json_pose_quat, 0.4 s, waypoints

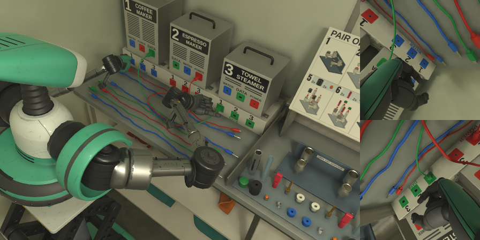R 586 -239 110, 45 -86 -25, 63 50 -59, 13, tips 15 27 124, 15 67 125, 6 44 74, -10 40 66, -21 39 59. L 557 300 144, 38 91 -18, -69 40 61, 13, tips 15 -28 124, 15 -67 125, 6 -44 74, -10 -40 66, -22 -39 60. Base. Camera -243 -651 983, 58 41 -71, 61 -79 4
{"right": {"position": [0.586, -0.239, 0.110], "rotation": [0.396, 0.169, 0.771, -0.469], "gripper": 0.013, "thumb": [0.015, 0.027, 0.124], "index": [0.015, 0.067, 0.125], "middle": [0.006, 0.044, 0.074], "ring": [-0.010, 0.040, 0.066], "little": [-0.021, 0.039, 0.059]}, "left": {"position": [0.557, 0.300, 0.144], "rotation": [0.388, -0.194, 0.742, 0.512], "gripper": 0.013, "thumb": [0.015, -0.028, 0.124], "index": [0.015, -0.067, 0.125], "middle": [0.006, -0.044, 0.074], "ring": [-0.010, -0.040, 0.066], "little": [-0.022, -0.039, 0.060]}, "base": [0.000, 0.000, 0.000]}

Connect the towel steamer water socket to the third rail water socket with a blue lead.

{"right": {"position": [0.597, -0.269, 0.100], "rotation": [0.377, 0.320, 0.756, -0.429], "middle": [0.006, 0.043, 0.074], "ring": [-0.010, 0.041, 0.066]}, "left": {"position": [0.558, 0.332, 0.124], "rotation": [0.374, -0.342, 0.729, 0.460], "little": [-0.021, -0.040, 0.059]}, "base": [0.000, 0.000, 0.001]}
